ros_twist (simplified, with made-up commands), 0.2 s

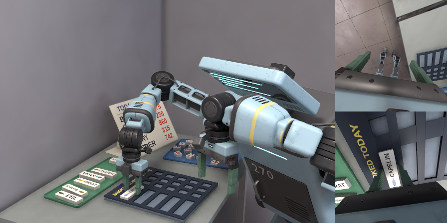R 436 -389 32, 0 0 -100, -45 90 0, 41. L 428 62 249, 0 0 -100, 0 -100 0, 110. Base. Camera 1109 813 741, -55 -79 -28, -82 57 0

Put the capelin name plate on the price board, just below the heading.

right_twist: {linear: {x: 0.000, y: 0.000, z: 0.000}, angular: {x: 0.00, y: 0.00, z: 0.00}}
right_gripper: {position: 0.048}
left_twist: {linear: {x: 0.000, y: 0.000, z: 0.000}, angular: {x: 0.00, y: 0.00, z: 0.00}}
left_gripper: {position: 0.110}
cmd_vel: {linear: {x: 0.000, y: 0.000}, angular: {z: 0.00}}
